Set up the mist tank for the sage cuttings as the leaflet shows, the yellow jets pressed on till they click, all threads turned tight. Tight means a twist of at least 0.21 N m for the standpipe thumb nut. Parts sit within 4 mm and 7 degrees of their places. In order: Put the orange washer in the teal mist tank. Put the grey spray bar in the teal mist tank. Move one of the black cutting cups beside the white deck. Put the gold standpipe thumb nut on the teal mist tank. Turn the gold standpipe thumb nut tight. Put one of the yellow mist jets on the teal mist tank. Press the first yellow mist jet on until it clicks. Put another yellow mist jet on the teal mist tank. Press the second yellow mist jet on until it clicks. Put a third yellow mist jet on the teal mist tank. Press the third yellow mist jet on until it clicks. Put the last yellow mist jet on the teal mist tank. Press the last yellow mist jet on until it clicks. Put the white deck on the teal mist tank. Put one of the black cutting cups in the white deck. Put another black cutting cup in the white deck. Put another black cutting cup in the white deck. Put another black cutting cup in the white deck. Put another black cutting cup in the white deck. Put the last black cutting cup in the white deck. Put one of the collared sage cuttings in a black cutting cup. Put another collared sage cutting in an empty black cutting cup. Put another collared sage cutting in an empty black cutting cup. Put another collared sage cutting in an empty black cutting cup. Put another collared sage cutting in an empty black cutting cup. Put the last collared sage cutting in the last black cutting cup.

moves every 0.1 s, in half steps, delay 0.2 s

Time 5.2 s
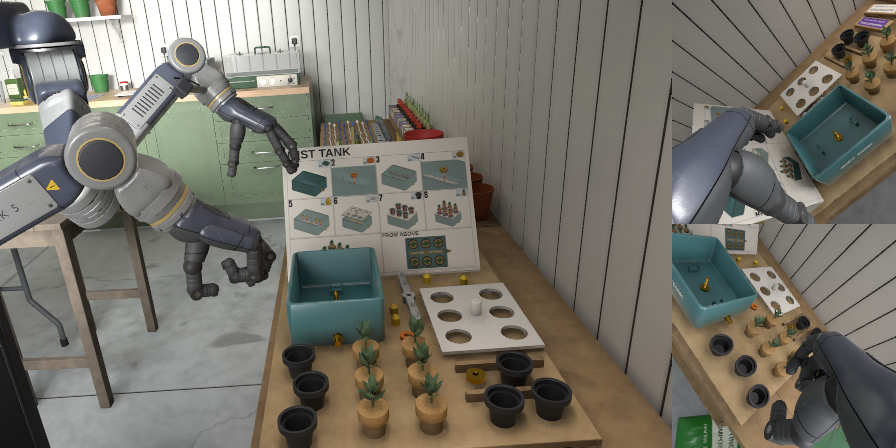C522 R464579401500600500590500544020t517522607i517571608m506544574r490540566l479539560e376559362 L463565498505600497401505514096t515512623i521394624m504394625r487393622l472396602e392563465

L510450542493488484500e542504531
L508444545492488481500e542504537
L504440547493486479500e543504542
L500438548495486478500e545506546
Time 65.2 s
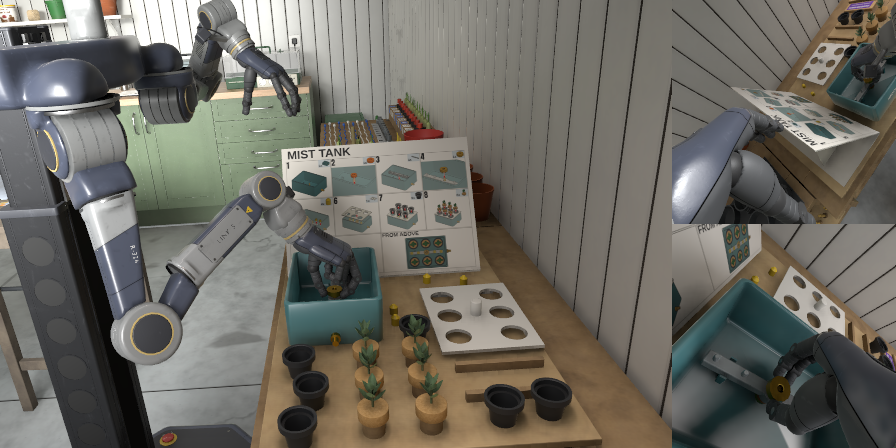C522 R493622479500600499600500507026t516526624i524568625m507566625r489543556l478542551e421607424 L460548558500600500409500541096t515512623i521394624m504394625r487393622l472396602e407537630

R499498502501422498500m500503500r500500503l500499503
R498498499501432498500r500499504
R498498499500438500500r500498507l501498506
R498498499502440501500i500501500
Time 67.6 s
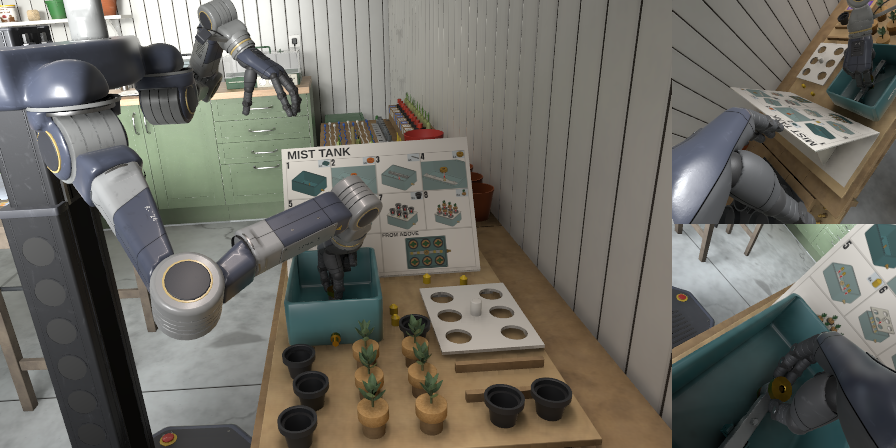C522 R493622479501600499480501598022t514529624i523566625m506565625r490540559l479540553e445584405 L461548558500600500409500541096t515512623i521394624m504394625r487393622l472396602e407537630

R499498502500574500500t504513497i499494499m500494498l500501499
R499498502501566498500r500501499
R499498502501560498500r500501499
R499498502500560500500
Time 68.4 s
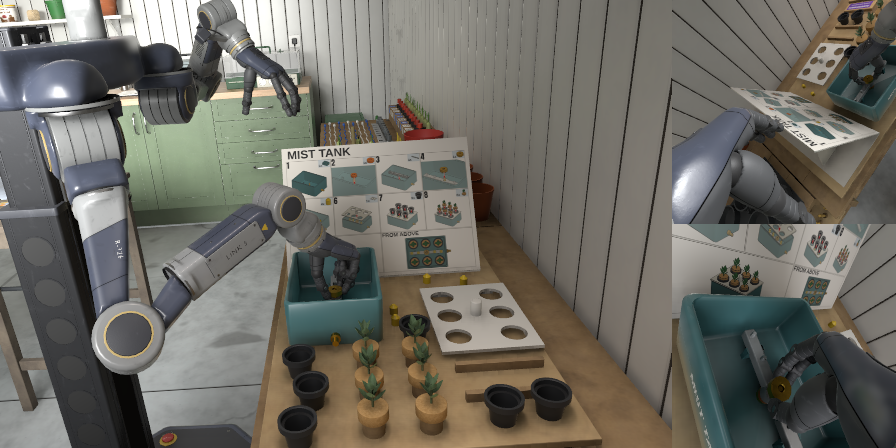C522 R493622479500600500580500559022t515529624i523566625m506565625r490543556l478542551e423600410 L460548558500600500409500541096t515512623i521394624m504394625r487393622l472396602e407537630

R500498500500604500500e530520571
R498498499498606499500
Rt501507498i500497499m500497499
R498498499498474499500t500499500i500499500m500499500e487500484
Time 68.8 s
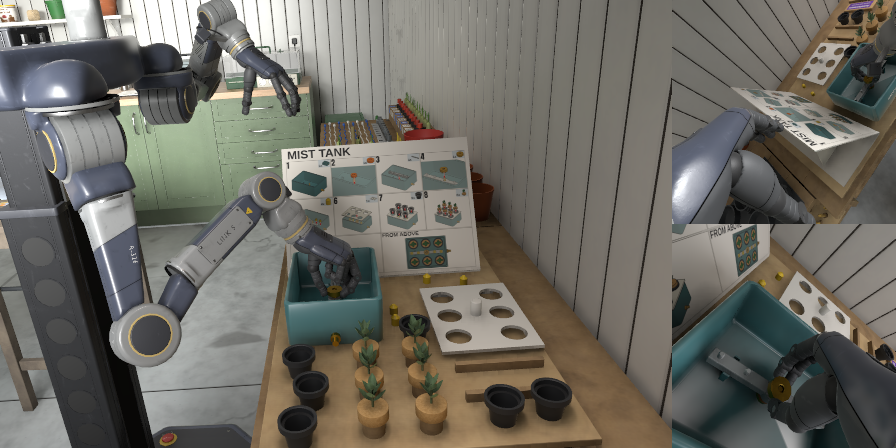C522 R493622479499600501600501503022t515529624i523566625m506565625r490543556l478542551e424607425 L460548558500600500409500540096t515512623i521394624m504394625r487393622l472396602e407537630

R500498497498414499500t500498500i500502500m500501500
R498498499498396499500t500498500i500503500m500503500e460486435
R497498500500398500500t500497500i500504500m500505500
R498500499500408500500t500496500m500505500r500499502l500499501
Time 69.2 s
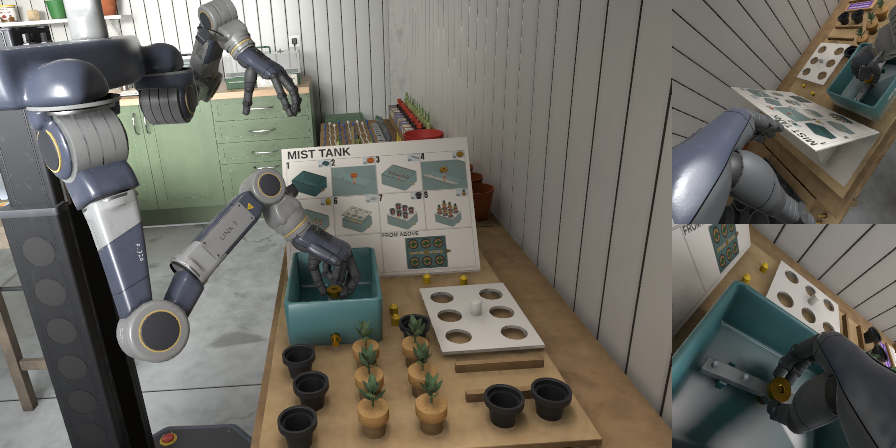C522 R493622479500600500600500498025t515527624i524567626m506565625r490543556l478542551e423607425 L461548558500600500409500541096t515512623i521394624m504394625r487393622l472396602e407537630

R500500497500420500500m500503500r500498506l501497503
R500500497500430500500r500499505l501498505
R500500497500436500500r500499503
R498498499500440500500r500500502l500500502
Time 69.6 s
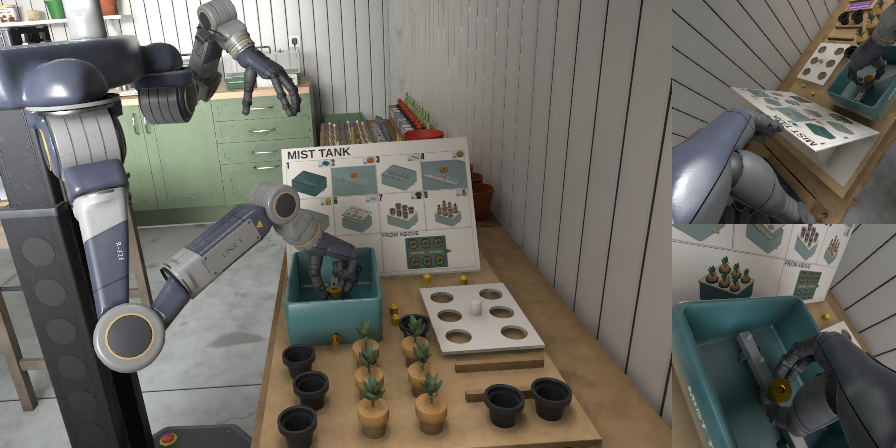C522 R493622479500600499578500563033t515523624i524571626m506571625r490541558l478540552e423600410 L461548558500600500409500540096t515512623i521394624m504394625r487393622l472396602e407537630

R497498500500438500500r500500502l500500502
R497500500500432500500m501500500r500500502
R498500499500422500500r500500502l500500502
R498500499500410500500r500500502e576452505
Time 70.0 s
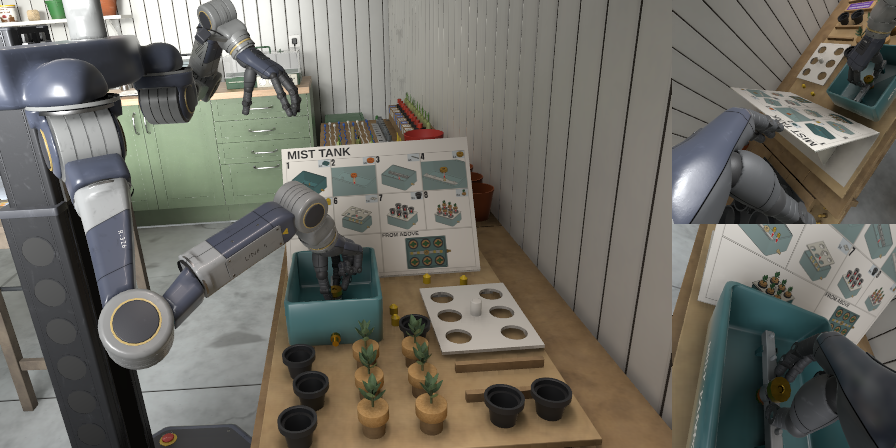C522 R493622479501600499540500592034t515522624i524571626m506571625r490541562l478539556e431592404 L460548558500600500409500541096t515512623i521394624m504394625r487393622l472396602e407537630

R497498500500400500500t500505500i500495500m500495500r500500503l501500502
R497498500502396501500
R499498502502418501500t500505500i500494500m500495500
R499498502500462500500t500501500i500499500m500499500
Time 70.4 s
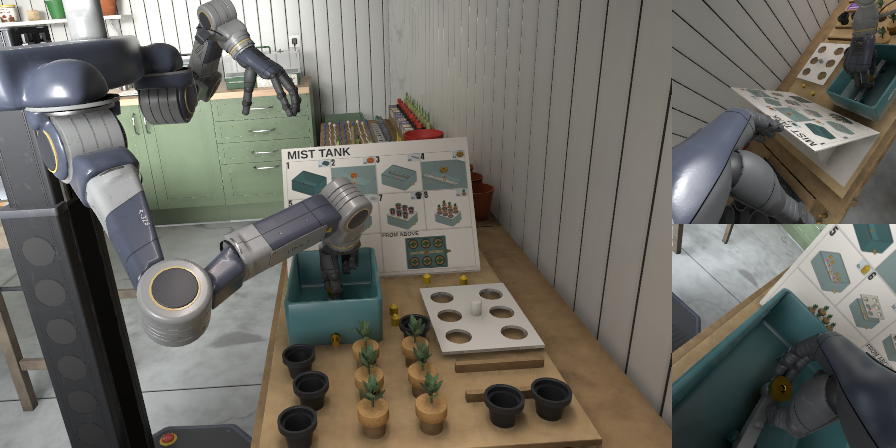C522 R493622479501600499475501597032t515523624i524570626m507570625r490541565l479539559e446582405 L461548558500600500409500541096t515512623i521394624m504394625r487393622l472396602e407537630

R497498500500490500500t501506499i500498499m500498499r500500499l500500499
Rt501510497i499496498m500496498r500500497l500500497
Rt501507498i500497499m500498499
R498500499500526500500t501509498i500497499m500497499r500500497l501500497e483506483
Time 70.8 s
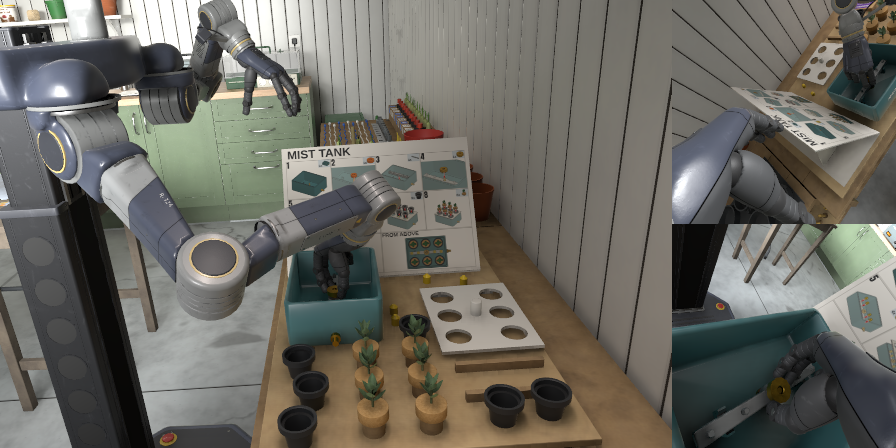C522 R493622479500600500441500581025t515526625i524566625m507566625r490541566l479539559e455578410 L461548558500600500409500541096t515512623i521394624m504394625r487393622l472396602e407537630

R497500497498568499500i500496499r500500497
R496498499500594497500t501510498i499495499m499496499l501501498
R496498499501602498500t502510498m499495499r499500497l500500498
R498498499503596500500t503512497i499494499m500495498l500500498e423540481
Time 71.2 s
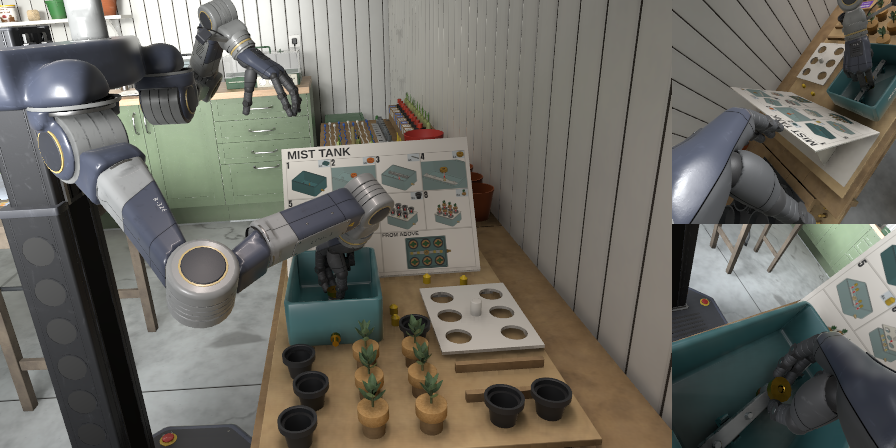C522 R493622479500600499462501592023t514528624i524565625m507565625r491541562l479539556e450580406 L461548558500600500409500541096t515512623i521394624m504394625r487393622l472396602e407537630

R498500499500584500500t504513497m500494498r500500497l500500498
R497498500500572500500i499493498r500501497l500501498
R497498500501564498500
R497498500501562498500l500501499
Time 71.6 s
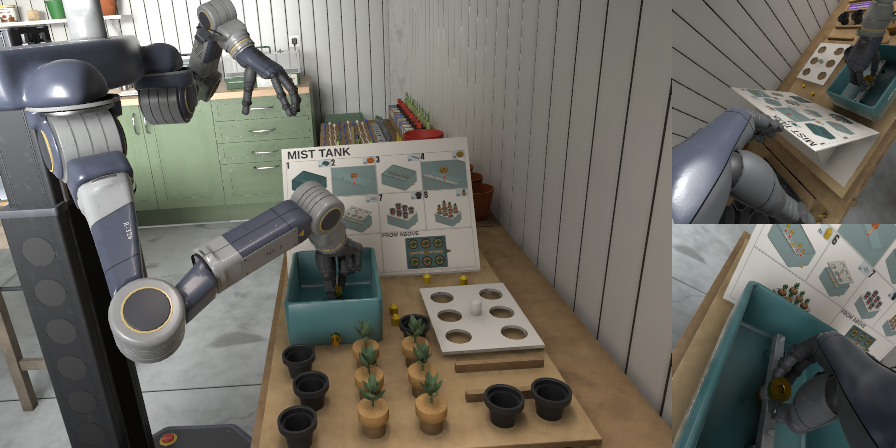C522 R493622479500600500531500595022t514528624i524565625m506565625r490540559l479540553e433589402 L460548558500600500409500540096t515512623i521394624m504394625r487393622l472396602e407537630

R497498500500562500500
R497498500500566500500r500501499l500501499
R497498500500576500500
R497500500500586500500e494538562
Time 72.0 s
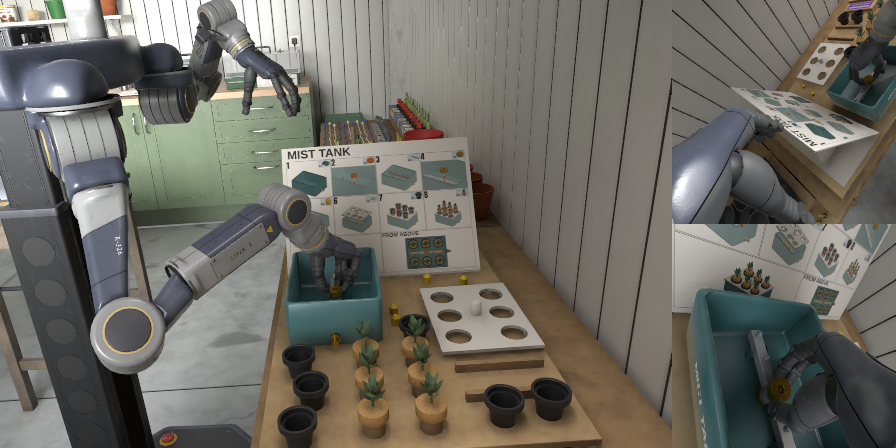C522 R493622479501600500572499570022t514528624i524565625m506565625r490541557l478541552e425597407 L461548558500600500409500541096t515512623i521394624m504394625r487393622l472396602e407537630

R498498499499596502500
R498498499499604502500
R498500499498606499500e556506571
Rt501507498i499497499m500497499
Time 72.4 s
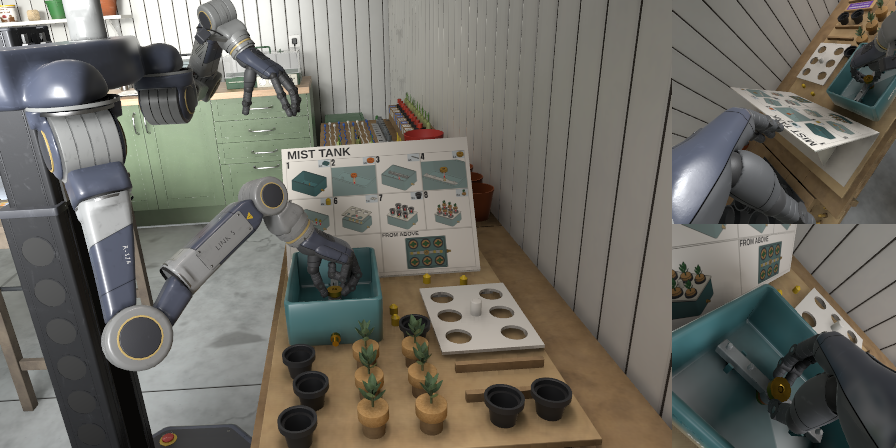C522 R493622479500600501599500513022t514528624i524565625m506565625r490542556l478541551e423605420 L460548558500600500409500541096t515512623i521394624m504394625r487393622l472396602e407537630

R498498499498474499500t500501500i500501500m500501500
R498498499499414502500t501499500i500502500m500502500e453496450
R497498497499396502500t500498500i500503500m500503500
R498500499498398499500t500496500i500503500m500504500e485470426
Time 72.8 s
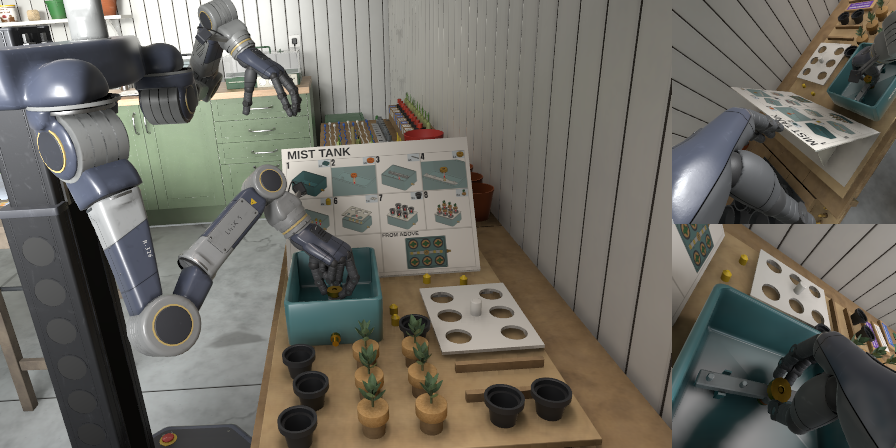C522 R493622479501600500598499478023t514527624i524565625m506565625r490542556l478541551e427607427 L461548559500600500409500541096t515512623i521394624m504394625r487393622l472396602e407537630

R497500500500408500500i500503500m500504500
R498500499500420500500t500497500r500499502l500499501
R498500499500430500500r500499504l500499503
R500500497502436501500i500501500l501497504
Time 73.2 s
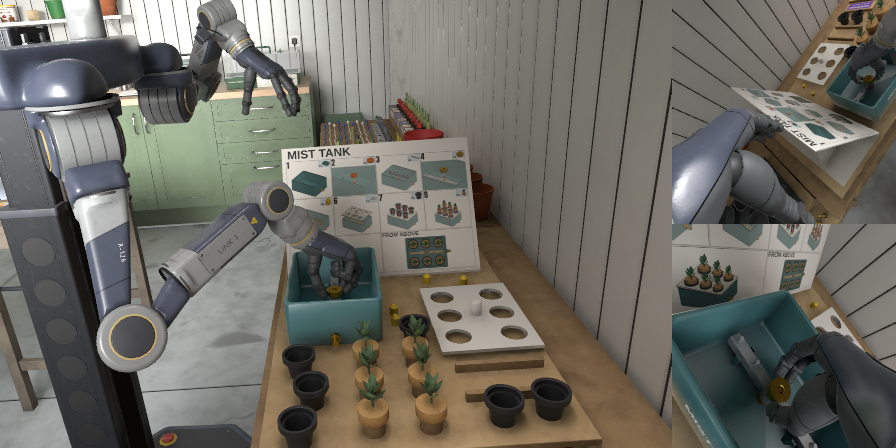C522 R493622479501600499586500551031t515524624i524569625m506570625r490542556l478541551e423601412 L460548558500600500409500540096t515512623i521394624m504394625r487393622l472396602e407537630

R498498499502440501500r500499506l501499505
R498498499500438500500
R498500499500432500500r500500504l500500503
R498500499500422500500r500500502
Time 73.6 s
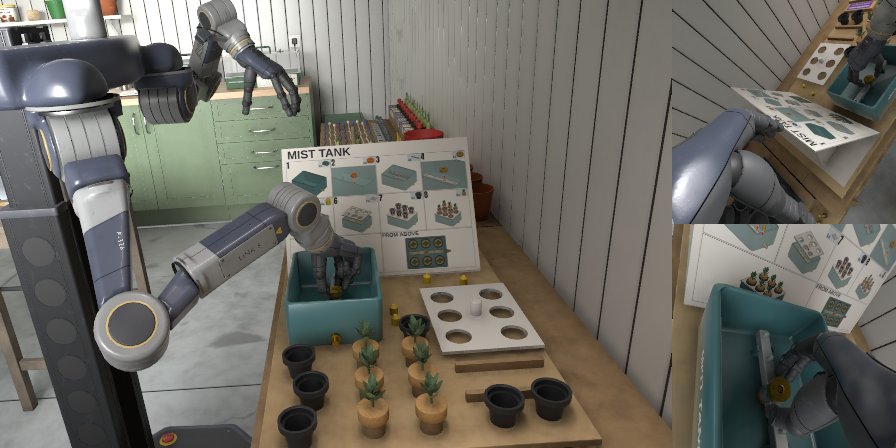C522 R493622479501600500551500586034t514522624i524571625m506571625r490541561l479539555e429592404 L460548558500600500409500541096t515512623i521394624m504394625r487393622l472396602e407537630

R497500500500408500500r500500502l500500502
R497498500500400500500t501505500i500495500m500495500e585450522
R497498500500396500500
R499498502500418500500t500505500i500495500m500495500
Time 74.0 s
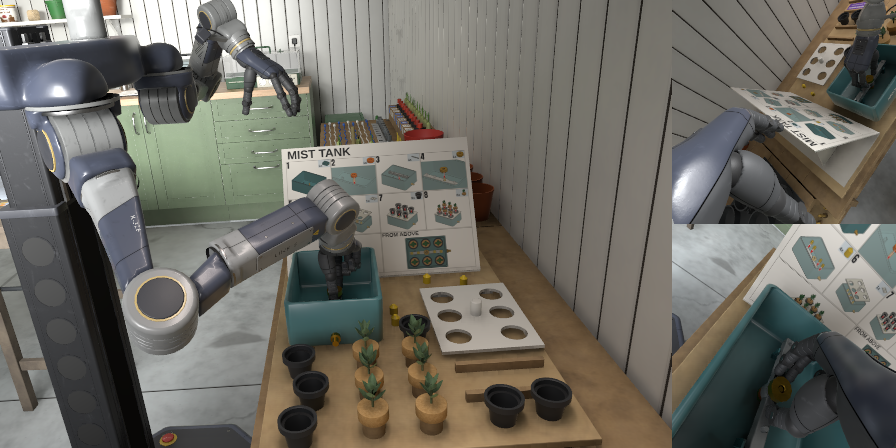C522 R493622479500600499494501600034t514522624i524571625m506571625r490540565l479539558e442584403 L460548558500600500409500541096t515512623i521394624m504394625r487393622l472396602e407537630

R499498502500462500500t500502500i500499500m500499500
Rt500505498i500499499m500499499r500500499
R497498497501500498500t500510498i499497499m500497499r500500497l501500497
Rt500506499i499498500m500498500
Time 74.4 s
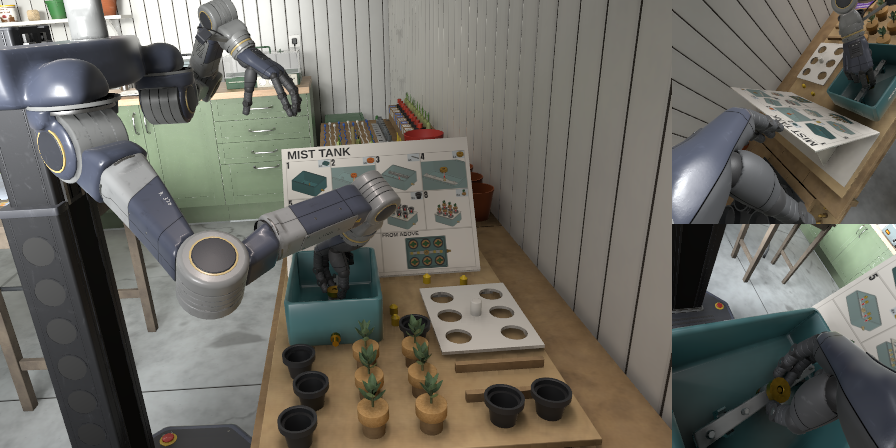C522 R493622479500600500441500581025t515526625i524566625m506566625r490540566l479539559e455577410 L461548558500600500409500541096t515512623i521394624m504394625r487393622l472396602e407537630

R497498500500500500500t501506499m500498500r500500497
R497500500500524500500t501508498i500496499m500497499r500500497l500500498
R497500500500566500500t501509498l500500498e448526466
R496500499500596500500t502511497i500496499m500496498r500500497l500501498
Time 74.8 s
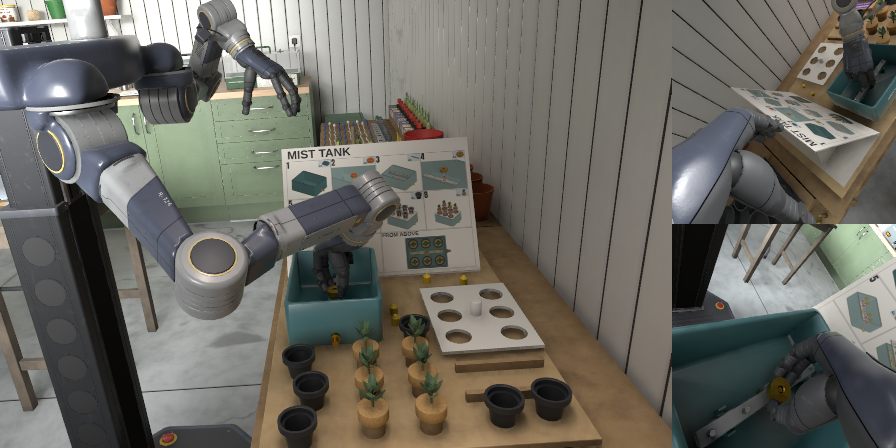C522 R493622479501600500441500581024t515527624i523566625m506565625r490540563l479539556e455577410 L460548558500600500409500541096t515512623i521394624m504394625r487393622l472396602e407537630

R497500497500602500500r500500497l501501498
R497498500501596498500t503512497i499495499m500495498l500501498e425538478
R497500500501584498500t503512497m500494498r499501498l500501498
R497498500503572500500t503513497i499493498m500493498
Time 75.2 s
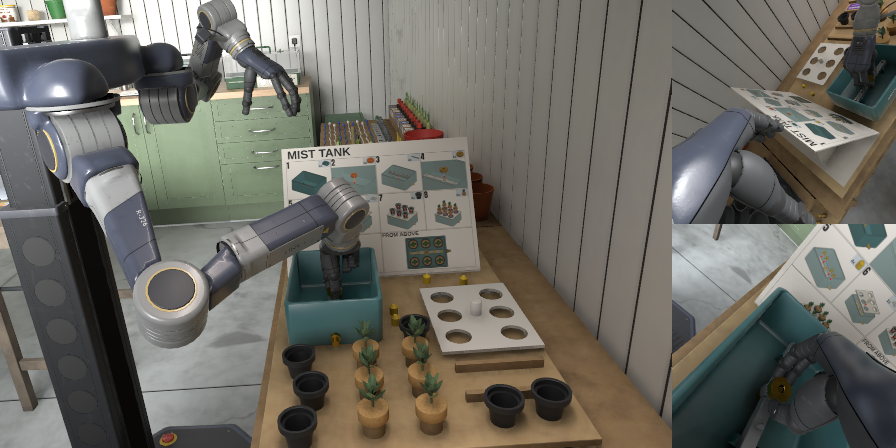C522 R493622479500600499499501600023t514528624i524565625m506565625r491540559l479540554e441584403 L460548558500600500409500541096t515512623i521394624m504394625r487393622l472396602e407537630

R497498500500564500500r500501498l500501499
R497498500500562500500
R497498500500562500500
R497500500500566500500r499502499l500500499
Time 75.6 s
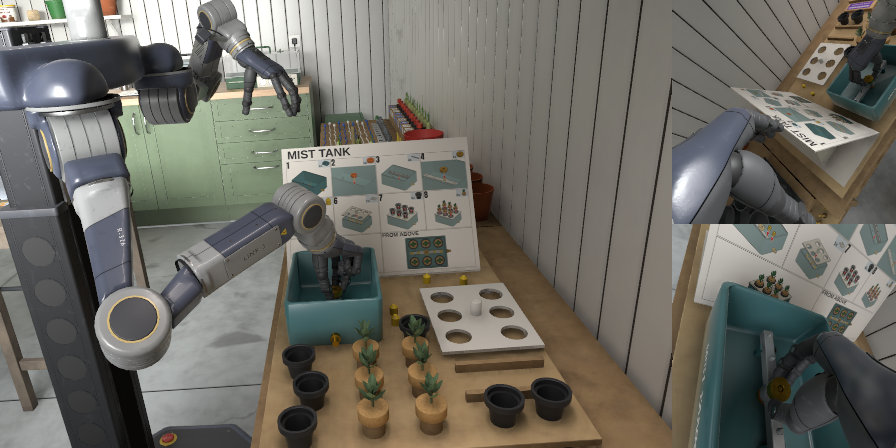C522 R493622479500600500554500584022t514528624i524565625m506565625r490541557l479541552e429592403 L461548558500600500409500541096t515512623i521394624m504394625r487393622l472396602e407537630

R497500500498574499500
R497498500498586499500
R499498502499598502500e512536574
R500500500499604502500
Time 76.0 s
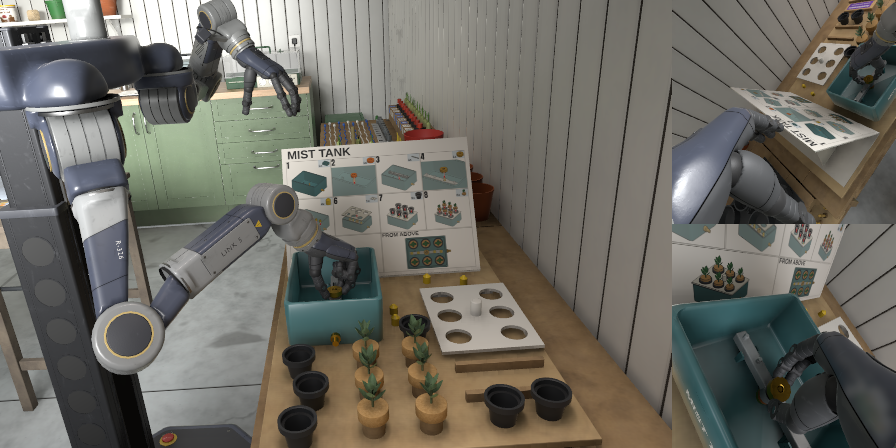C522 R493622479501600501588499547022t514528624i524565625m506565625r490543556l478542551e423600411 L460548558500600500409500541096t515512623i521394624m504394625r487393622l472396602e407537630

R498500499498606499500e556510571
R497498500498558499500t502507498i499497499m500497499
R498498499498474499500t500501500i500501500m500501500
R498498499497414500500t500499500i500502500m500502500e454496448
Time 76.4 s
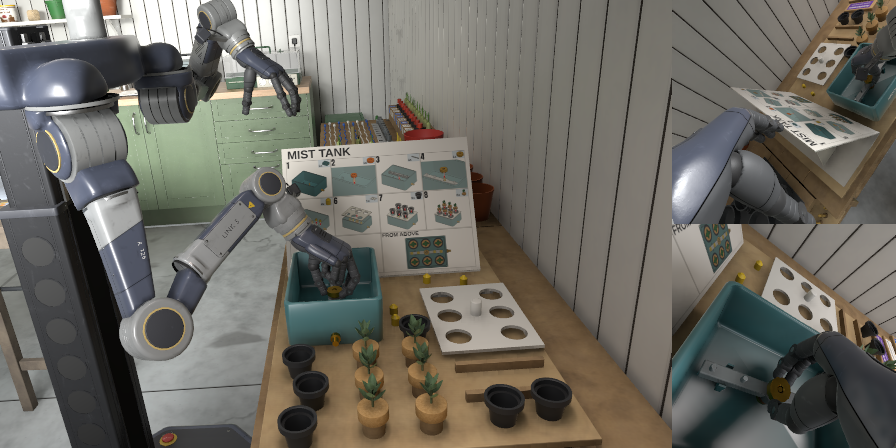C522 R493622479500600501596500473022t514528624i524565625m506564625r490543556l478542551e429606427 L460548558500600500409500541096t515512623i521394624m504394625r487393622l472396602e407537630

R497498497497396500500t500498500i500503500m500503500
R497500497500400500500t500497500i500504500m500504500e485466423
R497500500500408500500t500496500
R498500499500418500500m500503500r500499502l500499501
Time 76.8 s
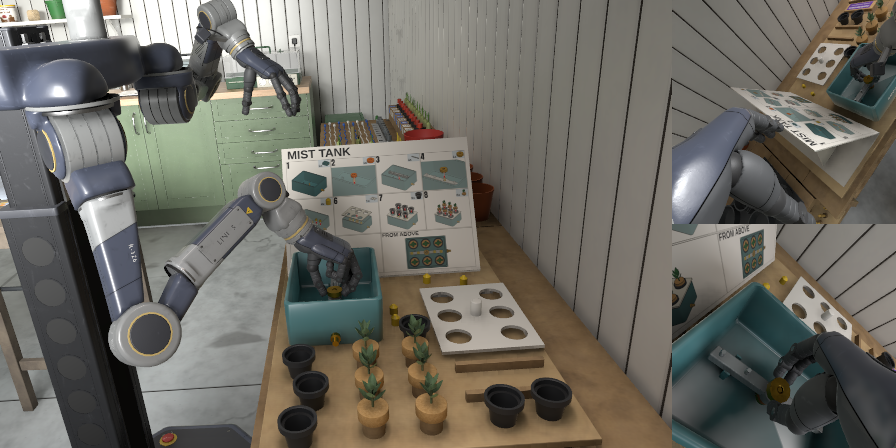C522 R493622479500600499598500517027t514526624i524567625m506567625r490543556l478542551e423604419 L460548558500600500409500541096t515512623i521394624m504394625r487393622l472396602e407537630

R500500497500428500500i500501500r500498504l500499504
R500500497500436500500r500499503l501498506
R498500499500440500500m500501500r500499506
R498500499500438500500
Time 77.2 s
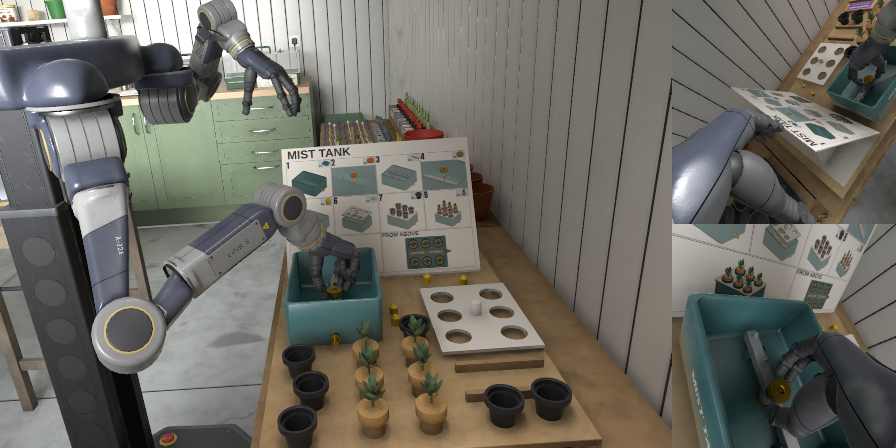C522 R493622479501600500569500572033t514522624i524570625m506571625r490542558l478541552e426595405 L461548558500600500409500541096t515512623i521394624m504394625r487393622l472396602e407537630

R498500499500432500500r500499505l500500502
R498500499500422500500r500500502
R497498500499410502500t501500500i500501500r500500502l500500502
R497498500499400502500t501505500i500496500m500495500l501500502
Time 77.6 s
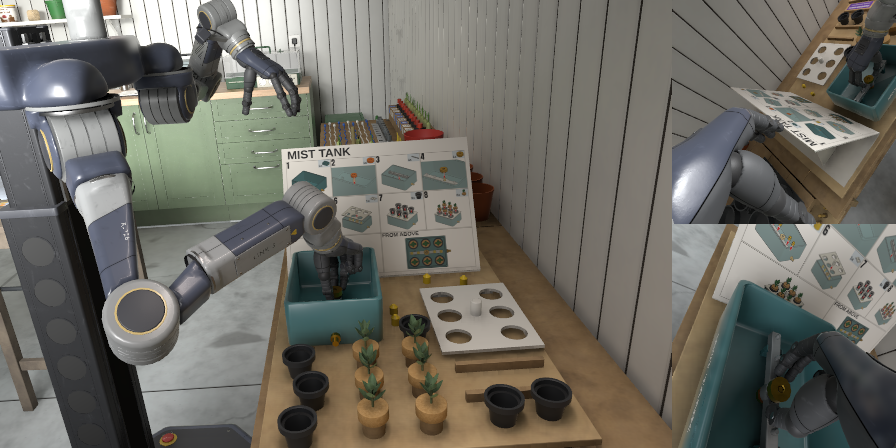C522 R493622479501600499527500596034t514522624i524571625m506571625r490540564l478539557e434587401 L460548558500600500409500541096t515512623i521394624m504394625r487393622l472396602e407537630

R497498500500396500500e588450540
R499498502503418500500t500505500i500496500m500495500
R499498502503460500500t500504500i500496500m500496500
Rt500504499i500499500m500499499
